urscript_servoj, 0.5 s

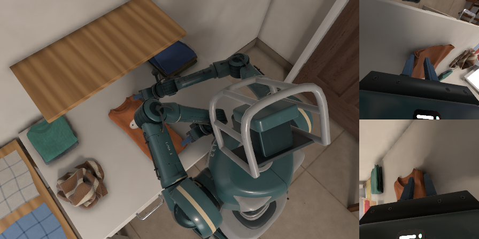R joints 73 21 -94 84 40 -39 96, 604 25 813, 61 44 -65, 0 -83 -56, 26. L joints 101 -16 -118 108 -86 93 -64, 284 12 815, 27 53 -80, -1 84 55, 26. Torso joints 322. Base. Camera 3 312 1891, 32 -29 -90, -67 -74 1
servoj([1.2807, 0.3738, -1.6363, 1.4679, 0.6948, -0.6809, 1.6832]) # right
rq_move(195) # right
servoj([1.7675, -0.2776, -2.0673, 1.8877, -1.5087, 1.6299, -1.1137]) # left
rq_move(195) # left
set_torso([0.322])
set_base([0.000, 0.000, 0.0000])

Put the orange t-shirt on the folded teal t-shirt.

servoj([1.4003, 0.4206, -1.6829, 1.5688, 0.8282, -0.7844, 1.5244]) # right
rq_move(179) # right
servoj([1.8312, -0.1308, -1.9700, 2.0241, -1.5468, 1.5505, -1.0307]) # left
rq_move(179) # left
